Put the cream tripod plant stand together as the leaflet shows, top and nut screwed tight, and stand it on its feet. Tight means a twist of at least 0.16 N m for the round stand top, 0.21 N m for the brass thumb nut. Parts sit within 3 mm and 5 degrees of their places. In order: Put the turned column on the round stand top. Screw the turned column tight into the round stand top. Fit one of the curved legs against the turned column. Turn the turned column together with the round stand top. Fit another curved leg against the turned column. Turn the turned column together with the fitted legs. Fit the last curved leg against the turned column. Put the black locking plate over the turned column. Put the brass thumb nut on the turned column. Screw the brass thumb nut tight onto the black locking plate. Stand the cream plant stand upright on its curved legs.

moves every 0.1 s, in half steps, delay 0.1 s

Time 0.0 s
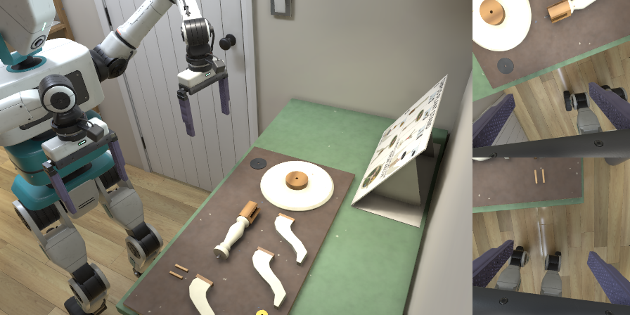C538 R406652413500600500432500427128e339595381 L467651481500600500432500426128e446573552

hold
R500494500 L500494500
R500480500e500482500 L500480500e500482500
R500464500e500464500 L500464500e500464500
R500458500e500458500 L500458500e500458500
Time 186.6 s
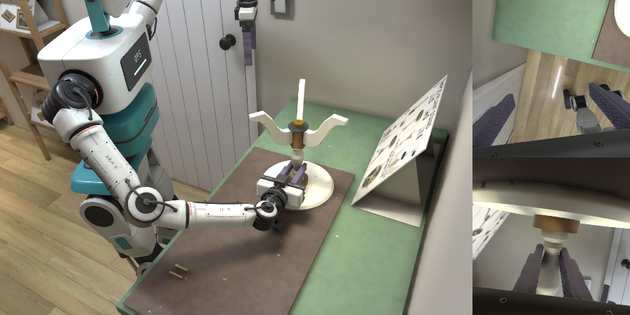C538 R533692478545513588411500545028e433658406 L500641569500600500487500401128e442563616

R485432481504500498500
R476416469506500496500e473468448
R470412462506498494500e467464446
R468414458506498496500e465466450
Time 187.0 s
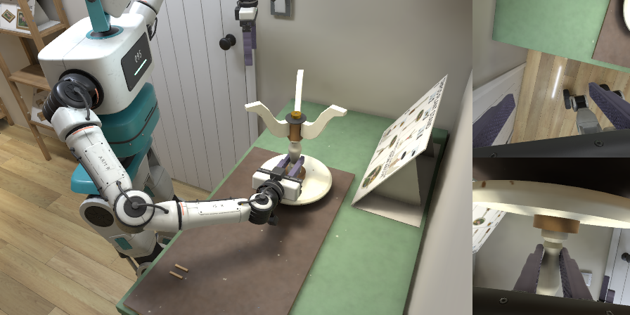C538 R530683475545513588411499546028e428653397 L501641569500600500487500401128e442563616

R464418458506498496500e460468454
R460422454506500496500e456468456
R457430448506500496500e452468459
R453436443506498496500e450468463
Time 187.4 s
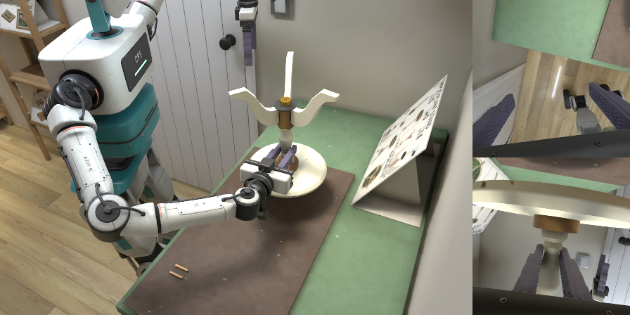C538 R522663464545508589411500545028e419645386 L501641569500600500487500401128e442563616

R453436443506498496500e448464465
R453438443
R453438441504500498500
R455440445506500496500
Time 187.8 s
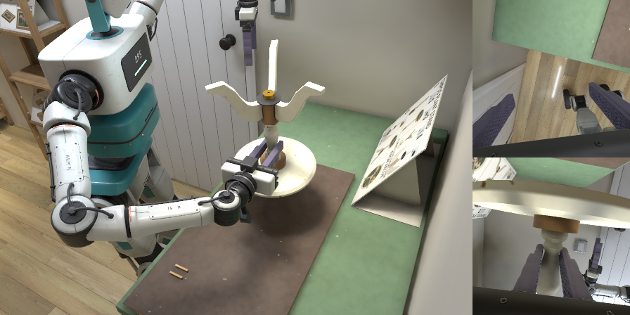C538 R513651453545504589411500545028e408637378 L501641569500600500487500401128e442563616

R461446452
R472460464504500498500
R483474477506500504500
R493488490518500533500
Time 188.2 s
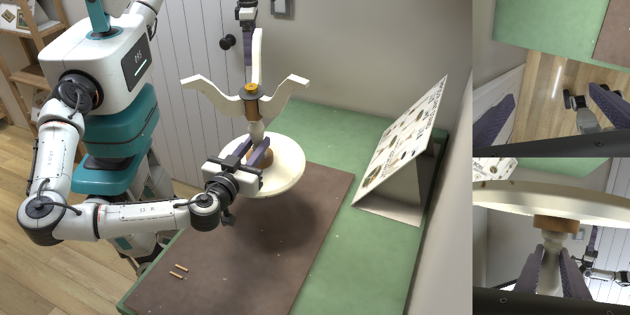C538 R503638441545501589411500545028e398629374 L501641569500600500487500401128e442563616

R498494496533500564500
R500498500540500576500
R500496500540500576500
R500496500540500574500
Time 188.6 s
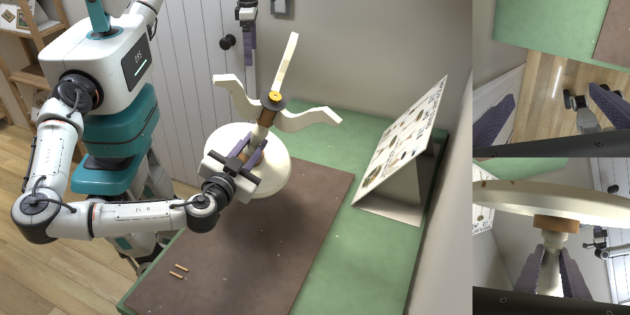C538 R502637440545501589421453540028e397627373 L501641569500600500487500401128e442563616

R500496500540502574500
R500498500538500574500
R498496500538500574500
R500496500538500574500
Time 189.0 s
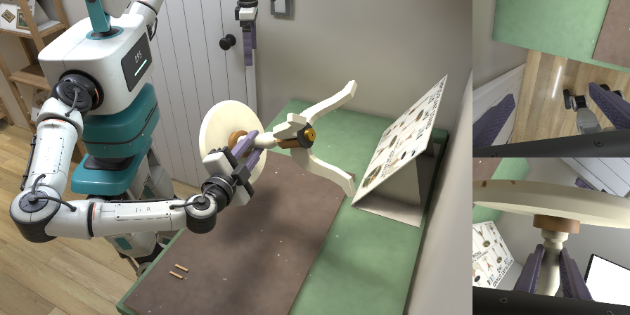C538 R502637439545500589466408518028e397625373 L501641569500600500487500401128e442563616

R500496500540500574500
R500496502540500576500
R498496502538500576500e504486498
R498496500538498574500
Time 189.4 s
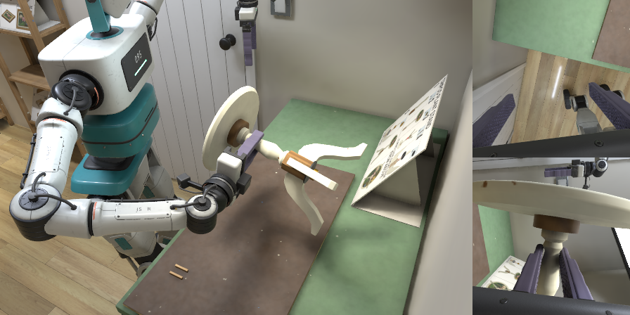C538 R502637439545500589527405487028e398624373 L501641569500600500487500401128e442563616

R500494500540500574500
R500496502540500576500
R498496500540500576500
R498496500540500574500
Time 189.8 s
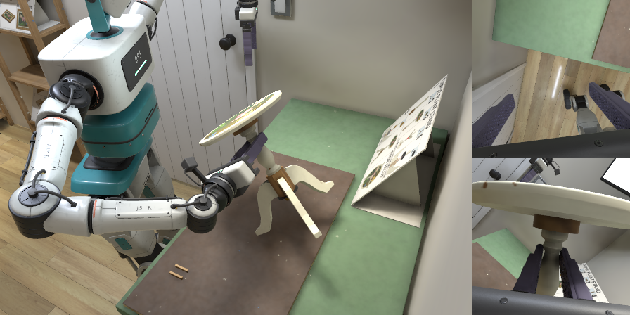C538 R502637439545500589575445463028e398622372 L501641569500600500487500401128e442563616

R500496500536500570500
R500502502524498541500
R500508502512498509500
R500520500510500497500
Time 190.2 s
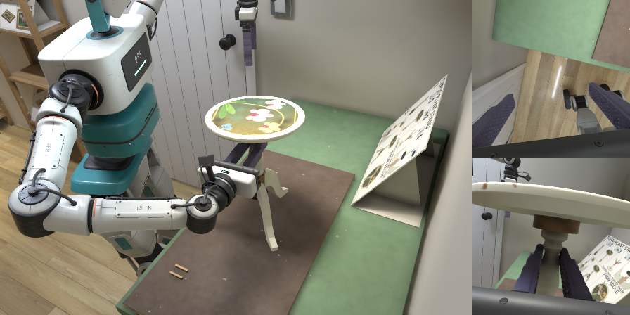C538 R502638439545500589589498455028e399621372 L501641569500600500487500401128e442563616

R500528500510500497500
R498532502512500497500
R498530500512500497500
R498524502508500496500
